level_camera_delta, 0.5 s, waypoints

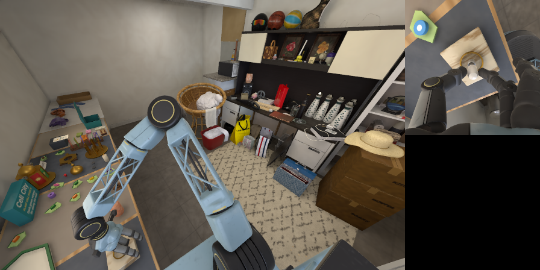R -400 795 210, 0 100 0, 100 0 6, 23, tips 0 -24 176, 30 95 176, 0 23 177, -30 97 176. Base. Camera 894, 0 58 81, 100 0 0

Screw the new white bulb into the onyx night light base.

R499501502500500500509t500496500i500525485m500504500r500526482 B500500500
